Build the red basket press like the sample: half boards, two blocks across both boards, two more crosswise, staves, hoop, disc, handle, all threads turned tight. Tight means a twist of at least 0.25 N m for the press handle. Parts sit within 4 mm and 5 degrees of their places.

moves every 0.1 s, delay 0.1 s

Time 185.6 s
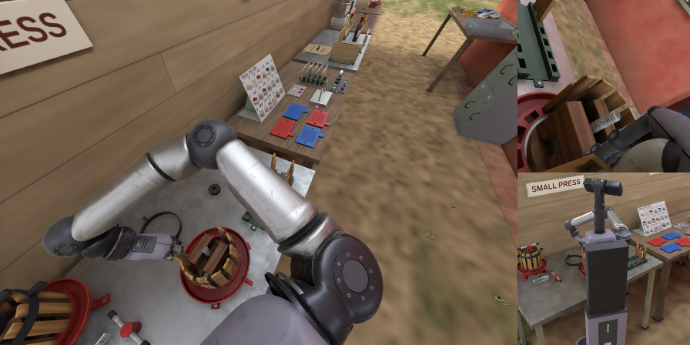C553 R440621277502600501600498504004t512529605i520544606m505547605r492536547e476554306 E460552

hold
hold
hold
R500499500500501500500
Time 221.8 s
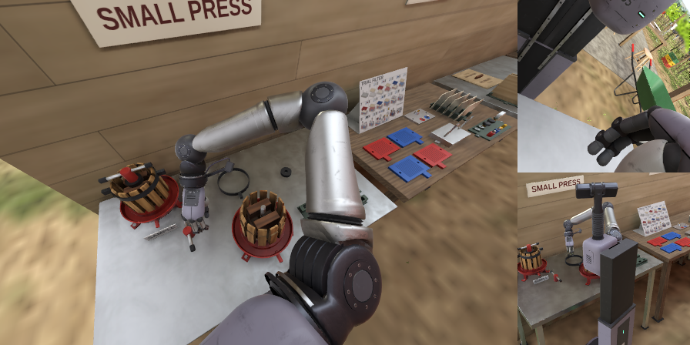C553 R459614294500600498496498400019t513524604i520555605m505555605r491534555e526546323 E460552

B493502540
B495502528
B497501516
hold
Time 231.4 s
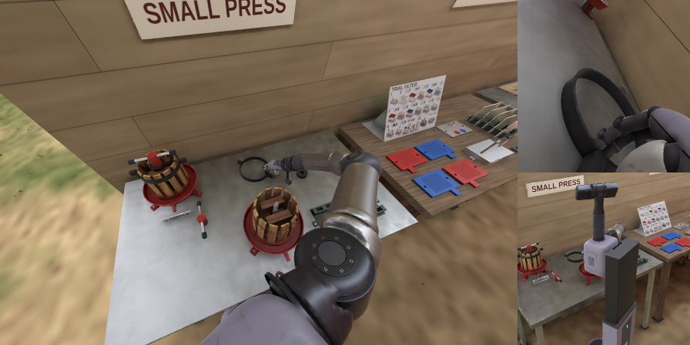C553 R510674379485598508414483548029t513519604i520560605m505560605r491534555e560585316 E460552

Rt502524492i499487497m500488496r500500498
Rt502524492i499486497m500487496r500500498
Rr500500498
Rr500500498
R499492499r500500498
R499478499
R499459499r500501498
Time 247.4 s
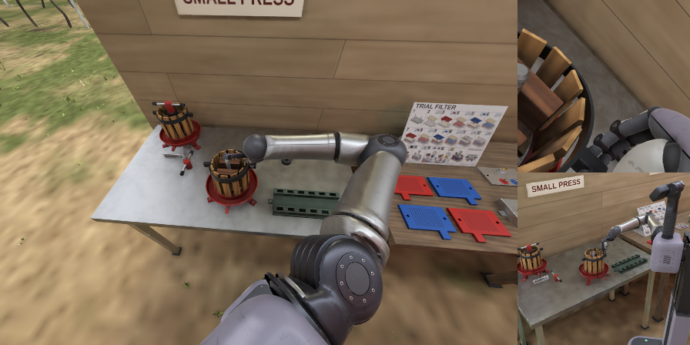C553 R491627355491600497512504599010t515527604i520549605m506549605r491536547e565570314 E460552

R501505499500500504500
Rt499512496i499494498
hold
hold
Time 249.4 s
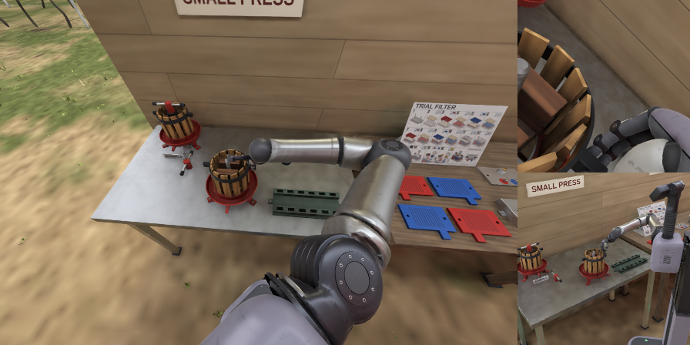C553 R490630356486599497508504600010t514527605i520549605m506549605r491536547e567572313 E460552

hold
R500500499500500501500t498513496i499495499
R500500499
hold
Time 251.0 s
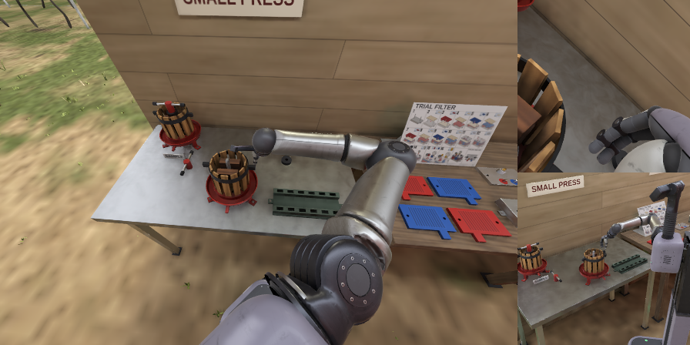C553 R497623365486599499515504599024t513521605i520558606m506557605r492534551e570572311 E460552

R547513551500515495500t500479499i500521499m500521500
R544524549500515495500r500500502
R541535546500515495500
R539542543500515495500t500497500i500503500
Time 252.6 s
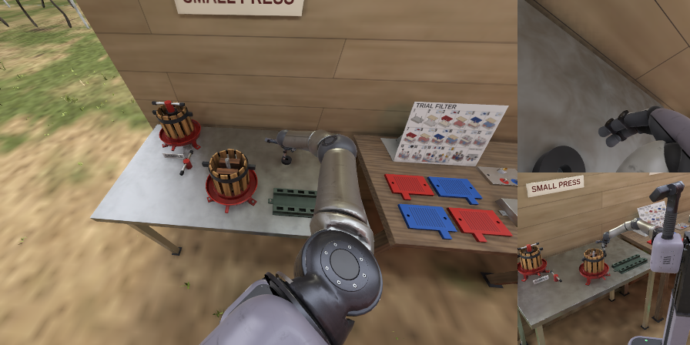C553 R534661404500600500557500582069t513499604i520580605m506580605r492534555e545579324 E460552

R500524502
R500532501
R499530500t500504500i500495500m500496500
R500520499t500505500i500494500m500495500
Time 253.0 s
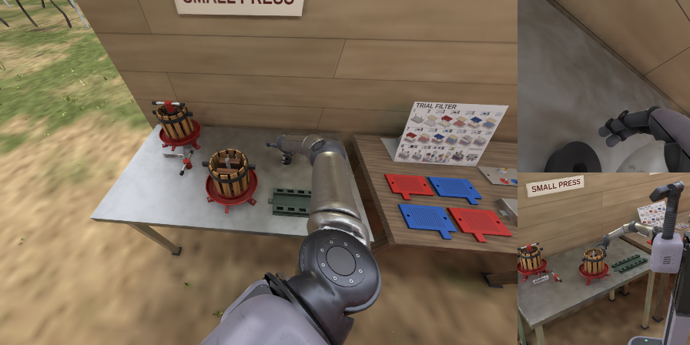C553 R534671405500600500557500582067t513500604i520579605m506579605r492534555e539585325 E460552

R500510499t500505500m500495500
Rt500505500i500494500m500495500
Rt500505500i500494500m500495500
Rt500505500i500495500m500495500
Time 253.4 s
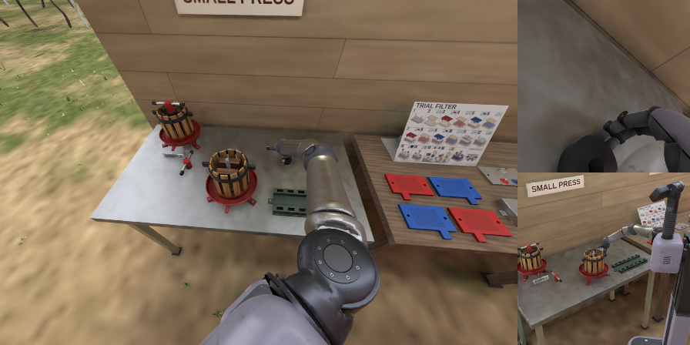C553 R534674405500600500557500582055t513505604i520572605m506573605r492534555e537587325 E460552

Rt500505500i500495500m500495500
Rt500499500i500495500m500495500
Rt499500500i500499500m499500500
Rt500508500i500498500m499497499
Rt501516499i500496500m500495499r500500498
Rt501520497i499493499m500492498
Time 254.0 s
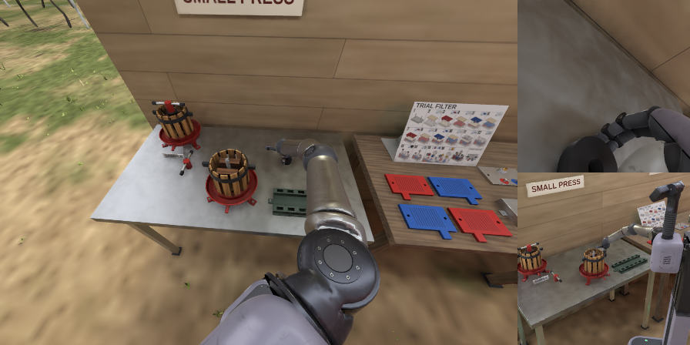C553 R534674405500600500557500582049t513507605i520568605m505569605r492534555e537587325 E460552

Rt501518498i499492499r500500497
Rt501518498i499490499m500490498
Rr500500498
Rr500500498
Rr500500498
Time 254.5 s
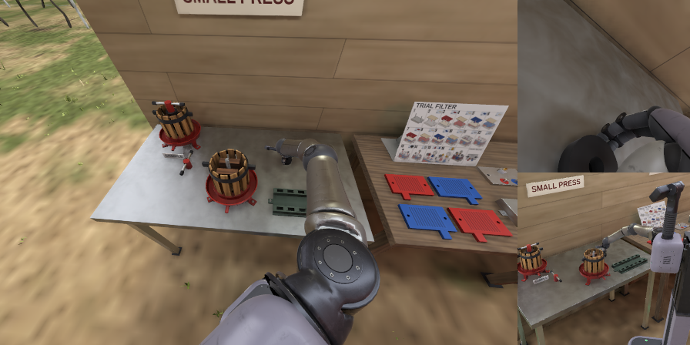C553 R534674405500600500557500582047t513509605i520568605m506568605r492534551e537587325 E460552

hold
Rr500501498
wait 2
R498483498r500501498e511490499
R495468496
R486450490500497500500
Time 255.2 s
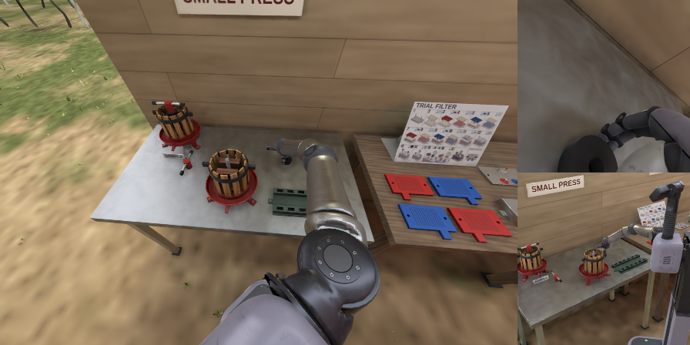C553 R534672405500600500557500582047t513508605i520567605m506568605r492535548e540584324 E460552

R475441481500493500500
R467436475500491500500
R463435473500490500500
R462436473500490500500e526482488
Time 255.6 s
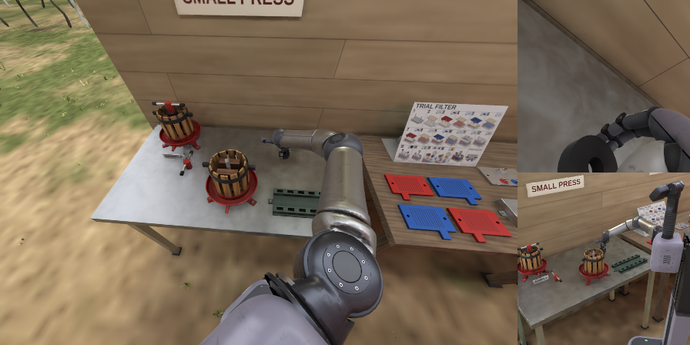C553 R527655400500600500552500586047t513508605i520567605m506568605r492535547e549575323 E460552

R461436473499489500500e520489490
R461436473499489500500e514489492
R460437472499489500500
R457441470500489500500
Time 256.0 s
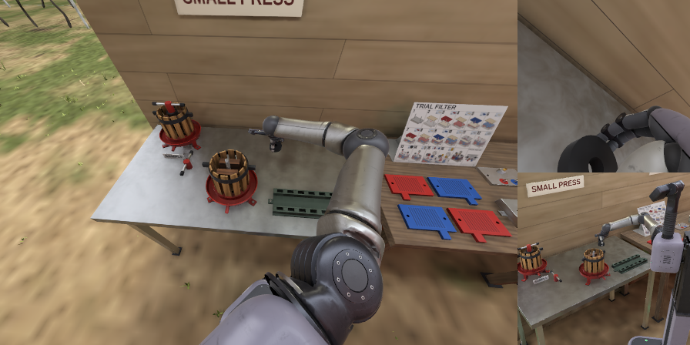C553 R513633391500600500541500591047t513508605i520567605m506568605r492535547e557569319 E460552

R453447467499489500500
R448457464499489500500
R443467461499489500500
R439481458500489500500
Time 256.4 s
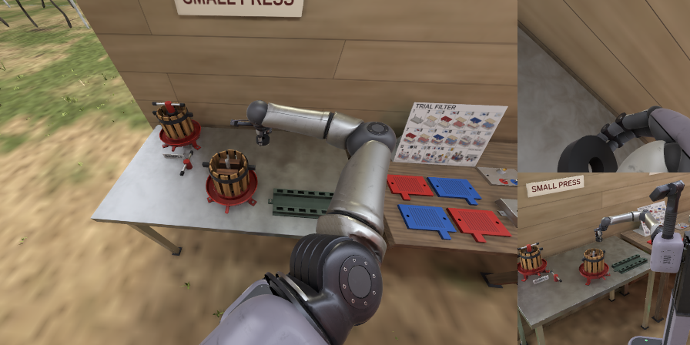C553 R498615380500600499528501596047t513508605i520567605m506568605r492535547e556564319 E460552

R437491456500489500500e469487511
R438498457499490500500e464490512
R443503460499491500500e463493511
R459511471499493500500
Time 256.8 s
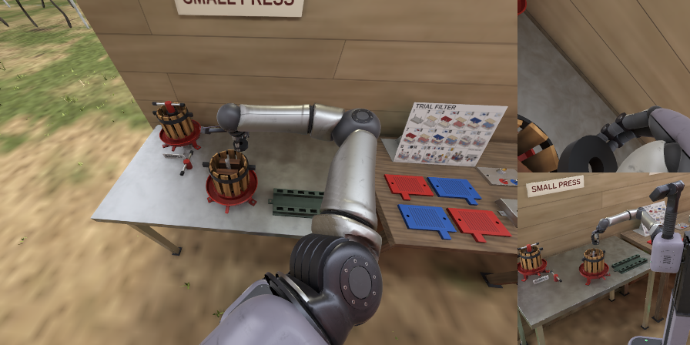C553 R476610366500600499515501599047t513508605i520567605m506568605r492535547e546559322 E460552

R477519482
R492516492
R499508497t500519498m500492499r500501500
R500501499
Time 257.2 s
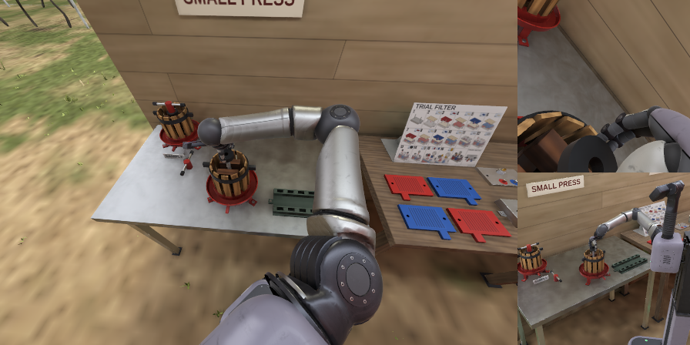C553 R466616358501600498509502600047t513508605i520567605m506568605r492535547e538559325 E460552

hold
hold
hold
R500499498
R501500498501500500500
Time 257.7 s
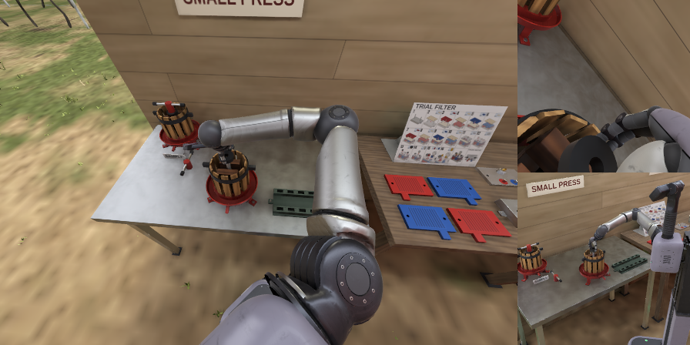C553 R466617358500600498509502600047t512509605i520568605m506569606r492536547e538559325 E460552

R501503498
R500504498
R500505498
R499505499
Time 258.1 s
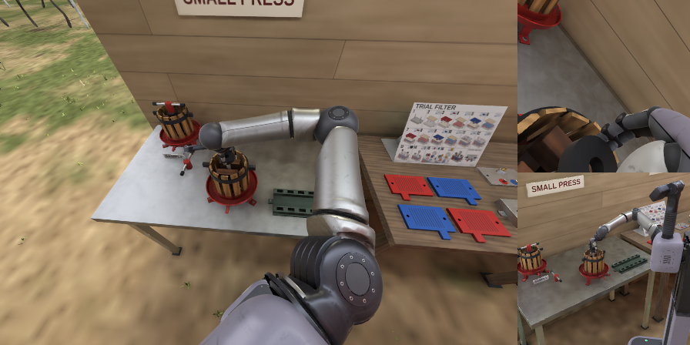C553 R466618358500600499509501600047t512509605i520568605m506569606r492536547e538559325 E460552

R500506499
R500506499
R500505498
R499505498
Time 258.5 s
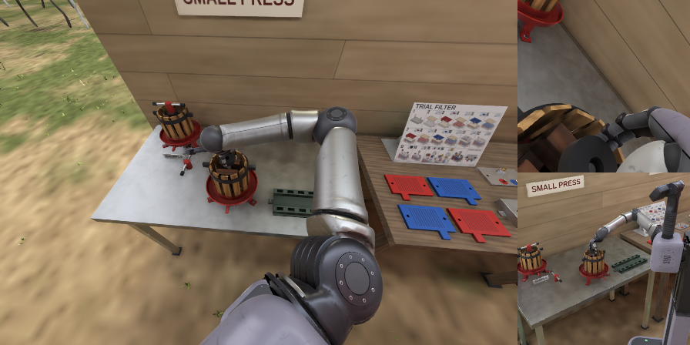C553 R466621358501600499509501600047t512509605i520568605m506569606r492536547e537560325 E460552

R499505498
R499505499
R500505499
R500505499
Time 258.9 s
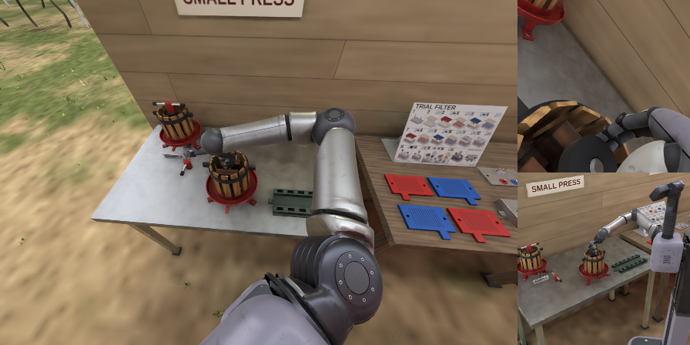C553 R466624358500600499509501600047t512509605i520568605m506569606r492536547e537561325 E460552

R500505498
R500505498t502518497m499491498
R500505498
R500506499
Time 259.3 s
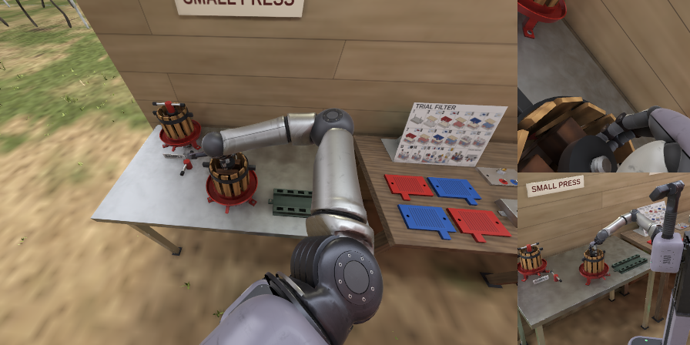C553 R466626358501600499509501600047t513509605i520568605m505569606r492536547e537561325 E460552

R500505499
R500505499
hold
hold
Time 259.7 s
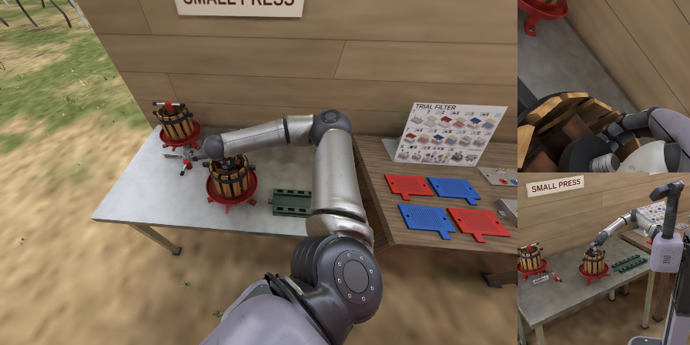C553 R466628358500600499509501600047t513509604i520568605m505569605r492536547e536562326 E460552

hold
R499500499t500514499i500493500m500493499
Rt500505500i500498500m500498500
Rt500499500i500501500m500501500
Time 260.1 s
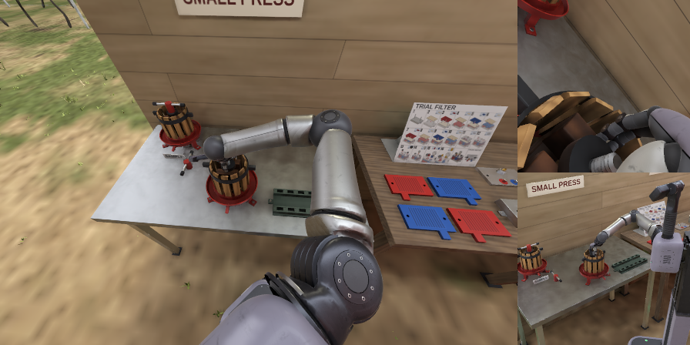C553 R466629358500600499509501600048t513508604i520568606m505569605r492536547e536562326 E460552

R500497498t500498500i500502500m500502500
R500485498t500497500i500503500m500503500
R500471499t500496500i500504500m500504500
R500462499t500495500i500507500m500506500r500499504e507490497
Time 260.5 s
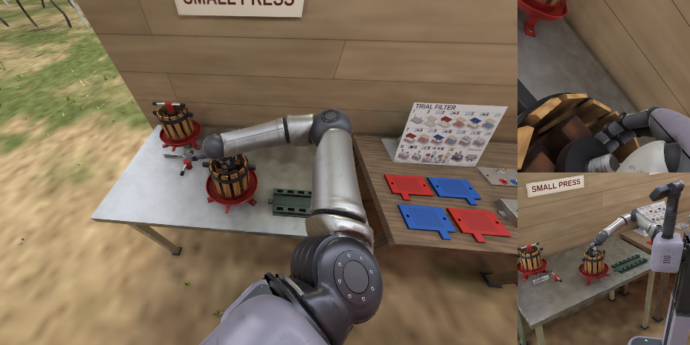C553 R466625358500600499509501600055t513505605i520571606m505572606r492536547e537561325 E460552

R500463498e506491497
R500475498r500499504
R499487499r500499504
Rr500499504
